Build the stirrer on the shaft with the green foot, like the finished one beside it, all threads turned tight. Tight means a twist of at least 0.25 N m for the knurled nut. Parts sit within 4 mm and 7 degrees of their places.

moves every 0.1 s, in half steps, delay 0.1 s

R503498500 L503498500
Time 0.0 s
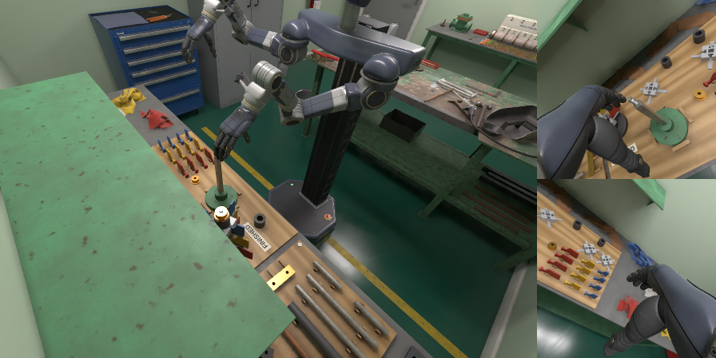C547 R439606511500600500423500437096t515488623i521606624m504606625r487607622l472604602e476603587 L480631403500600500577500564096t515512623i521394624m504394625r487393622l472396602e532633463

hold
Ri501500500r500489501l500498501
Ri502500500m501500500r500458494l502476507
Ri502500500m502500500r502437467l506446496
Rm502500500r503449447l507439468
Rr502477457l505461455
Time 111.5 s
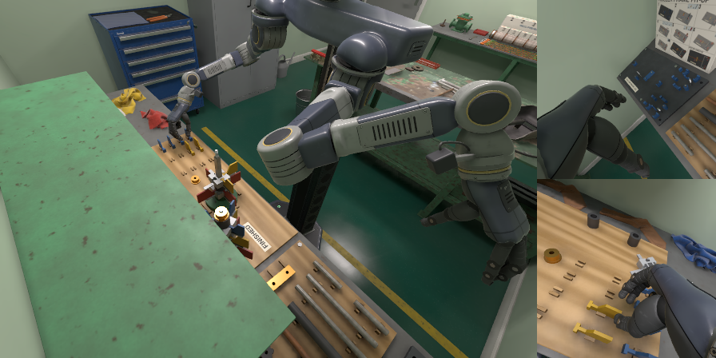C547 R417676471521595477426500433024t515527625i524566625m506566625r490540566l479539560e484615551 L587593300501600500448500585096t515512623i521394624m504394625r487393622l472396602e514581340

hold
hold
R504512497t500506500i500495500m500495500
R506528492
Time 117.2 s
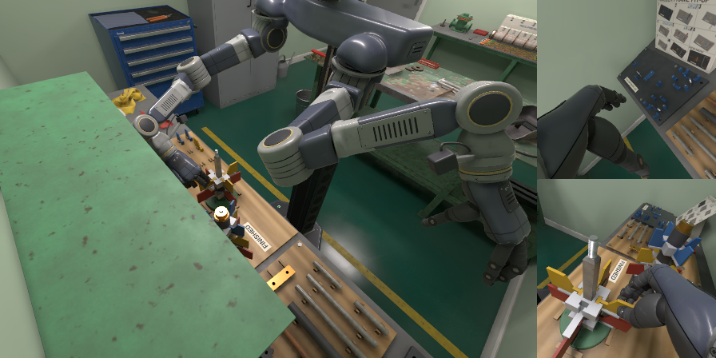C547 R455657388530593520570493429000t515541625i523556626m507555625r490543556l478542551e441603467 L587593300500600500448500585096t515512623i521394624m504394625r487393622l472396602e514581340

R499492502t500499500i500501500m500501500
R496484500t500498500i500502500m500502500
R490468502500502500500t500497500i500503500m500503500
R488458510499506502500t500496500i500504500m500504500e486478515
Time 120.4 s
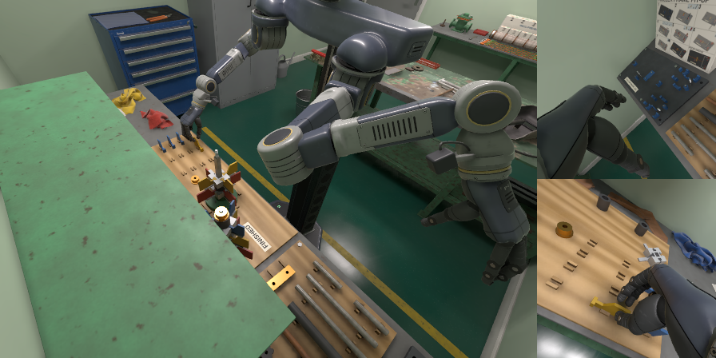C547 R428683476509599489426500433011t515533625i524558626m506560626r490541566l478539559e486605558 L587593300501600500448500585096t515512623i521394624m504394625r487393622l472396602e514581340

R504508500t500506499i500494499m500494499e499506497
Rt500502499i500497499m500494499e499504497
R502500501t500507498i499495498m500498499r500500499
Rt501513496i498494498m500497498r500500497l501500498
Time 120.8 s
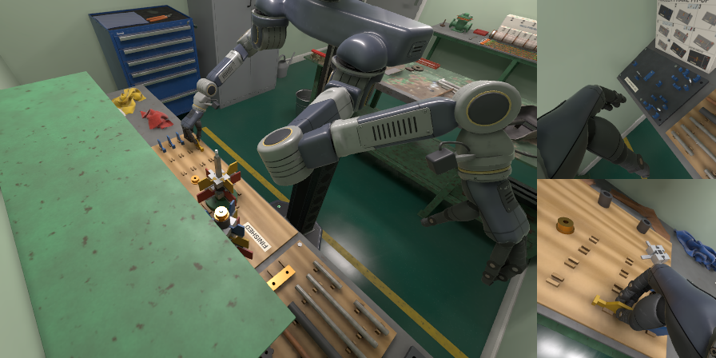C547 R428686476509599489426500433002t515536625i525553626m506554626r490541566l478539559e485606557 L587593300500600500448500585096t515512623i521394624m504394625r487393622l472396602e514581340

Rt502518494i497492497m500496497
Rt502516494i497491497m500495497r500500497l501500497
Ri497490496m499493496r500500497
Rr500500497l501500498
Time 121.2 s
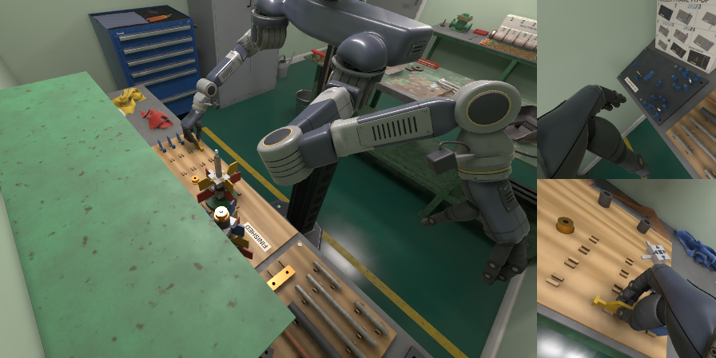C547 R428686475509599489426500433000t515539624i524553626m507554625r490541563l479539557e485606557 L587593300501600500448500585096t515512623i521394624m504394625r487393622l472396602e514581340

R502494501i498490496m499493497r500500497l500500498
R502488501
R502472496502500501500t502516495r500500497l500500498
R501458485503498499500
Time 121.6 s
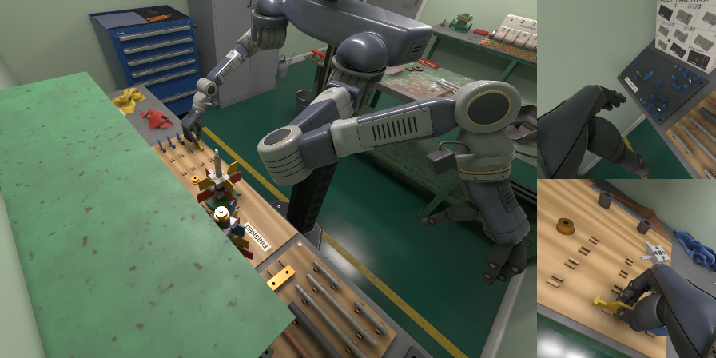C547 R428685475509599489426500433000t515538624i524553626m506554625r490540560l479539555e486605557 L587593300501600500448500585096t515512623i521394624m504394625r487393622l472396602e514581340

R504442451502492496500m500494497r500501497l500501498
R506434416503486495500
R509434400503484495500e416504461
R513436395502486496500r499501499l500501499e422518451
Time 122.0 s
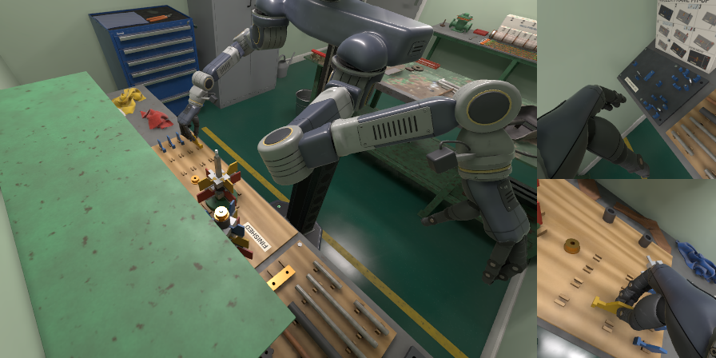C547 R429673466512599492430503429000t515538625i524552626m506554625r490541557l479540552e478605555 L587593301500600500448500585096t515512623i521394624m504394625r487393622l472396602e514581340

R523438398500490500500
R535440401
R546442407498500504500
R554446408498504504500
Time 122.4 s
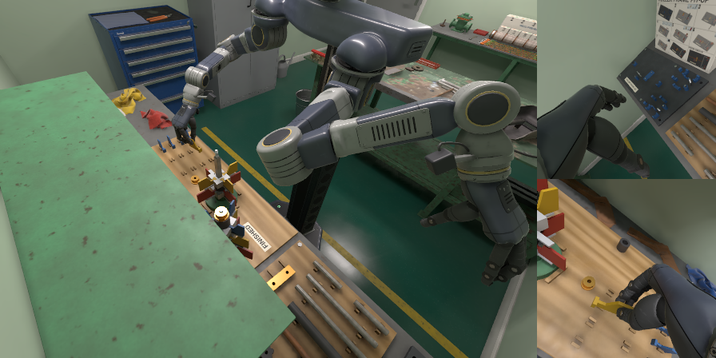C547 R433660443514599494435504424000t515538625i524552626m506554625r490542556l478541551e463609543 L587593300501600500448500585096t515512623i521394624m504394625r487393622l472396602e514581340

R557454410496508503500
R559462411497510501500e446522402
R561476416498512499500e453520397
R561492425497512501500e471524401
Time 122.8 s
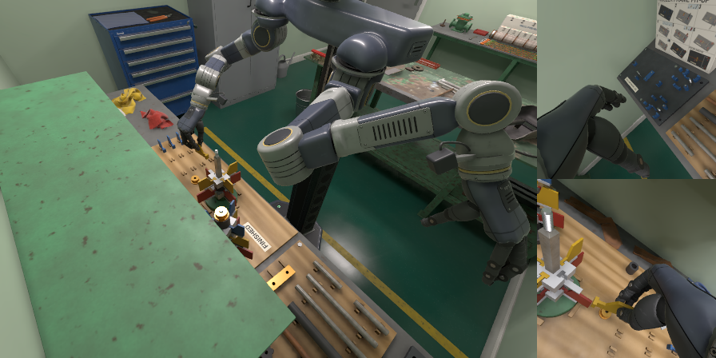C547 R446650423511599492432502427000t515538625i524552626m506554625r490542556l478541551e452615524 L587593300500600500448500585096t515512623i521394624m504394625r487393622l472396602e514581340

R548502448496510503500
R532506471498506504500t503516494r500501499
R516504490
R505502498
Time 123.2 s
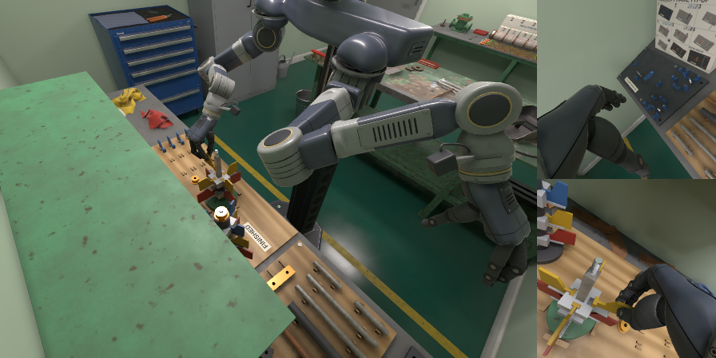C547 R456650411509599490426500432000t515538625i524552626m506554625r490542556l478541551e448620508 L587593300501600500448500585096t515512623i521394624m504394625r487393622l472396602e514581340

R499500502498500499500
hold
R501498503500502500500
R503500504499510502500
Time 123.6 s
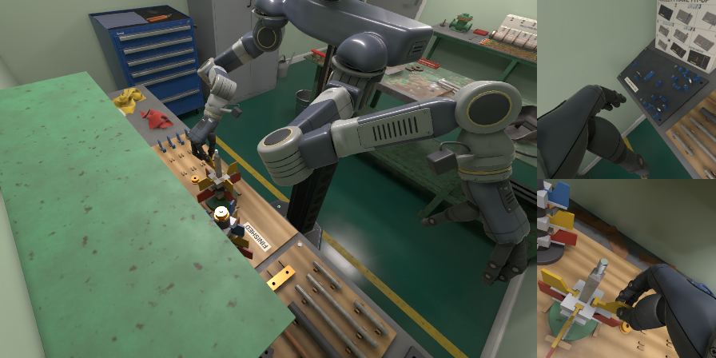C547 R456650410509599489426500433000t515538625i524552626m506554625r490543556l478541551e448620507 L587593300500600500448500585096t515512623i521394624m504394625r487393622l472396602e514581340

R501500503496518503500
R501502503498514504500
R501506503
R502510501
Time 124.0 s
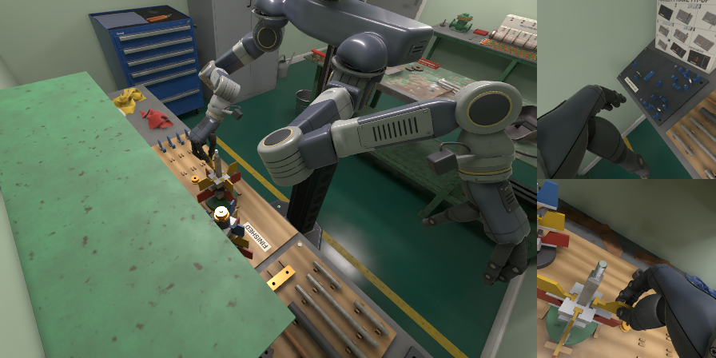C547 R456651410507599488421498439000t515538625i524552626m506554625r490543556l478541551e450622505 L587593300500600500448500585096t515512623i521394624m504394625r487393622l472396602e514581340

R501512503
R501516503
R501518503
R501516503500502500500
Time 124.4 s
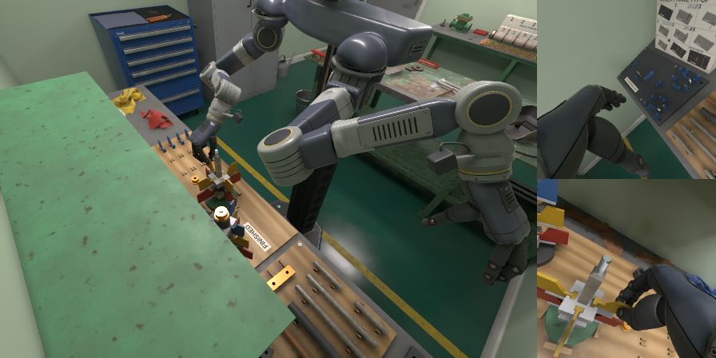C547 R456653410506599488420498440000t515538625i524552626m506554625r490543556l478541551e451623506 L587593300500600500448500585096t515512623i521394624m504394625r487393622l472396602e514581340

R500512504e500500504
R501510503
R501506503t504516494m499493496l500501500
hold
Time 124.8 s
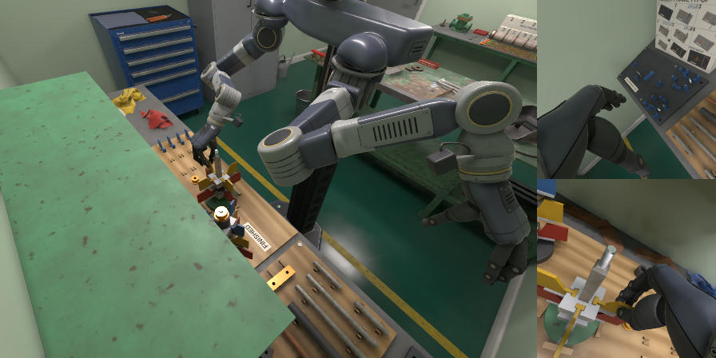C547 R456657410506599488420498441000t515538625i524552626m506554625r490543556l478541551e451624507 L587593300500600500448500585096t515512623i521394624m504394625r487393622l472396602e514581340

hold
R501500503
hold
R501502503
R500502504
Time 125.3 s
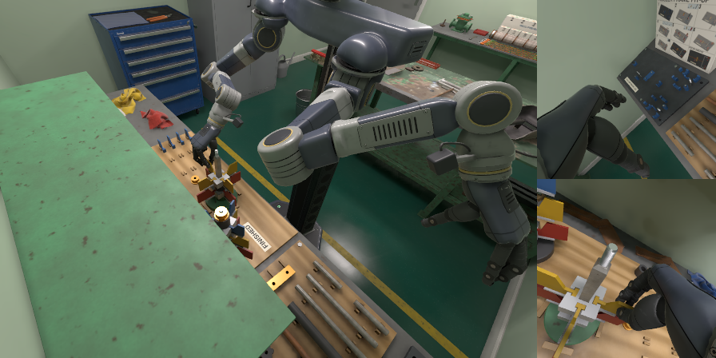C547 R456657410506599488420498440000t515538625i524552626m506554625r490543556l478542551e452624507 L587593300500600500448500585096t515512623i521394624m504394625r487393622l472396602e514581340

hold
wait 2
Rt503512496i498493498m500495498
R501498503t501504499i499498499m500498499
R500496504t500499500i500501500m500501500
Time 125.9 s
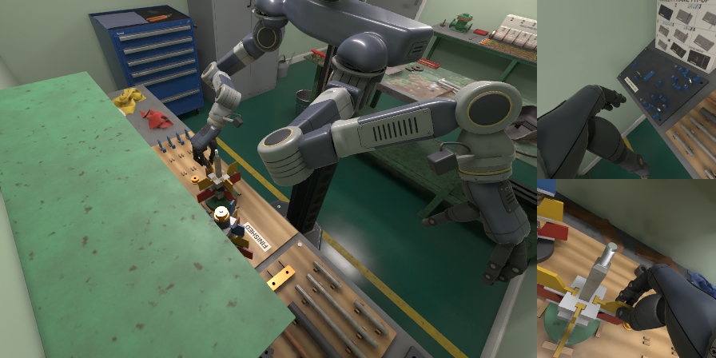C547 R456657410506599488420498440000t515538625i525553626m506554625r490543556l478542551e452624507 L587593300500600500448500585096t515512623i521394624m504394625r487393622l472396602e514581340

R500492504t500498500i500502500m500502500
R500480504t500497500i500503500m500503500
R496470505498502499500t500496500i500504500m500504500
R479466501495512497500t500489500i500513500m500511500r500499504l501498503
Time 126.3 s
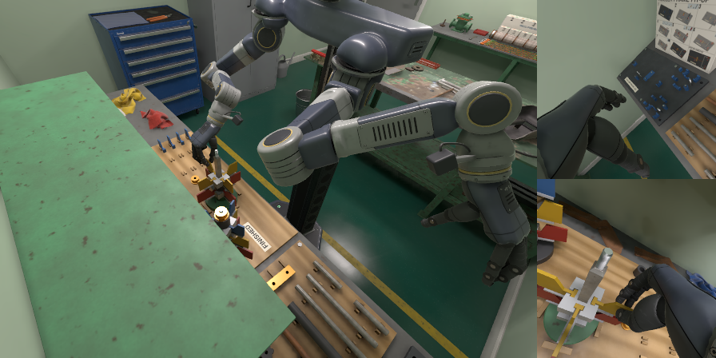C547 R456654411506599488420498441006t515535625i524555626m506557625r490543556l478542551e451624507 L587593300501600500448500585096t515512623i521394624m504394625r487393622l472396602e514581340

R459468493494522495500t500482499i500520499m500519500l500499503e490494484
R439488484491534491500t500479499i500524499m500521500r500498507l500499504e495500478
R424510474488542492500i499517500m500516500r500499504e503510475
R419530474489542495500t500492500i499508500m500508500r500500502l501498504e507514472
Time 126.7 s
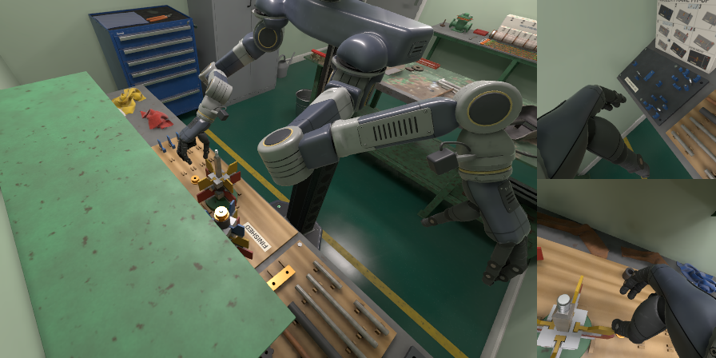C547 R445650408508598481409499458048t515516624i525578626m506578625r490541561l478541555e450623504 L587593300500600500448500585096t515512623i521394624m504394625r487393622l472396602e514581340

R423538476490540497500r500500502e506512470
R426544479492540498500r500499503l501499503e507512468
R427550480492538498500e506510465
R429554481491536500500r500500502e505508467
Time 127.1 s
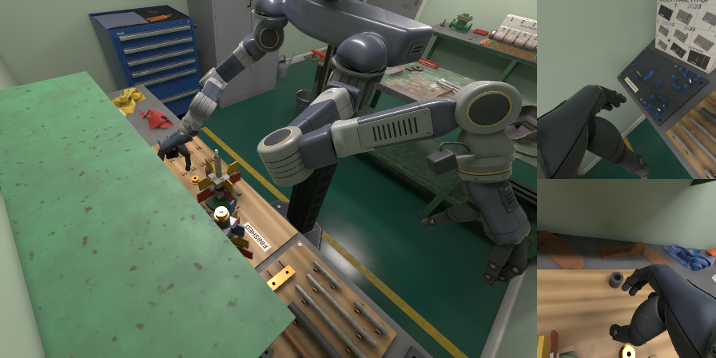C547 R428659401504596473401501487057t515511624i524582626m506583625r490540565l479539559e452626497 L587593300500600500448500585096t515512623i521394624m504394625r487393622l472396602e514581340

R428554483490536502500l500500501e506506465
R429552485488536503500e504504464
R431552486487534505500
R438548490487530505500
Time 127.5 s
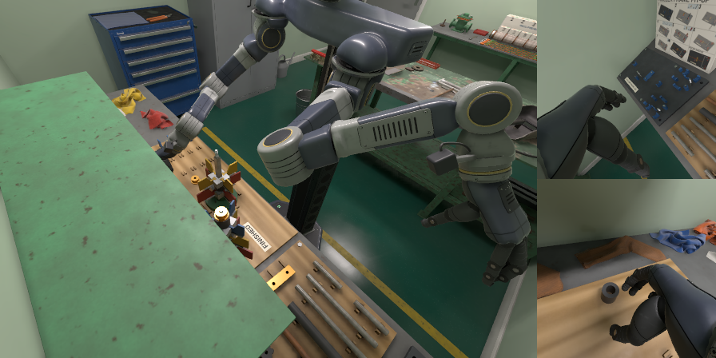C547 R412671396496594466401501513057t515511624i524582626m506583625r490540566l478539560e453627490 L587593300500600500448500585096t515512623i521394624m504394625r487393622l472396602e514581340

R448540492489526504500
R464528496492518503500
R479516498494510504500
hold
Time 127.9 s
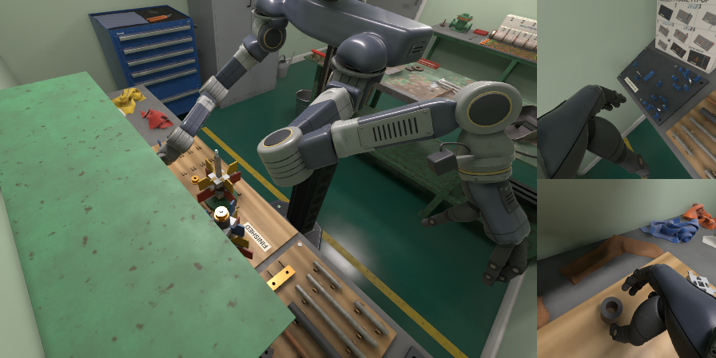C547 R402679394488591461404500530057t515511624i524582626m506583625r490540566l478539560e454627483 L587593300500600500448500585096t515512623i521394624m504394625r487393622l472396602e514581340

R499500502499502502500
hold
hold
hold
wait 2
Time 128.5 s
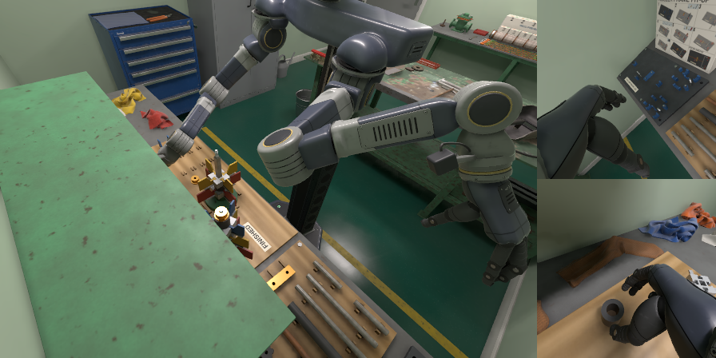C547 R401679394486591460405499531057t515511624i524582626m506583625r490540566l478539560e454627482 L587593300500600500448500585096t515512623i521394624m504394625r487393622l472396602e514581340

R501496503
hold
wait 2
R500514500t500505500i500495500m500495500
R498530495498500499500
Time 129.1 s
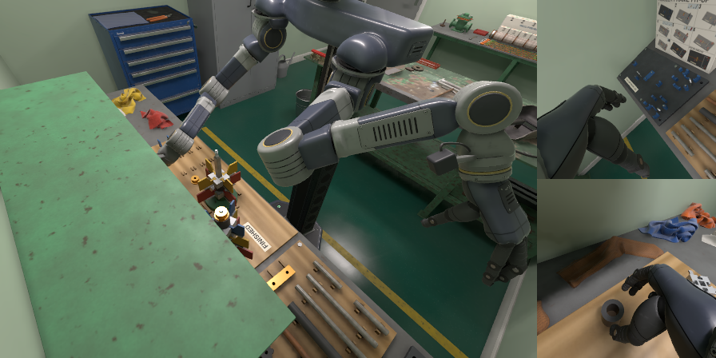C547 R401679394486591460405499531057t515511624i524582626m506583625r490540566l478539560e454627482 L587593300500600500448500585096t515512623i521394624m504394625r487393622l472396602e514581340

R498536490t500505500i500495500m500495500
R496532489t500504500i500495500m500495500
R497524492t500504500i500494500m500495500e495492478
R498516495t500504500i500494500m500495500
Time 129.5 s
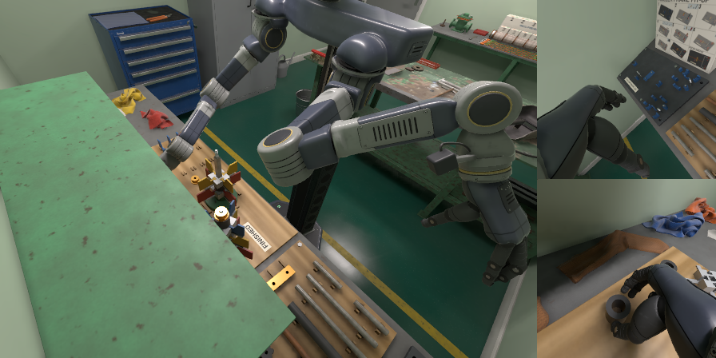C547 R400686391487591459405500531046t515516624i524576626m506577625r490540566l478539560e455628479 L587593300500600500448500585096t515512623i521394624m504394625r487393622l472396602e514581340

R499508497500500500500t500504500i500494500m500495500
Rt500504500i500499500m500495500
Rt500499500m500495500
Rt500501500i500497500m500499500
